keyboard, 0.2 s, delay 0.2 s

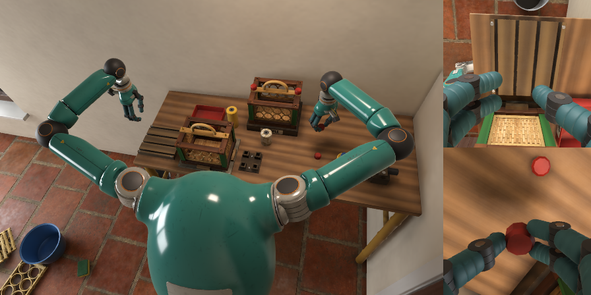R 281 980 769, 1 100 0, -94 1 -33, 18, tips 0 -18 145, 12 17 147, -12 18 147. L -456 878 824, 0 100 0, 27 0 96, 27, tips 0 23 145, 12 -21 147, -12 -21 146. Base. Camera 1106, -10 81 58, 99 13 0

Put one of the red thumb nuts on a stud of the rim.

R> a41 r25 w1 q4 x15 L> x1
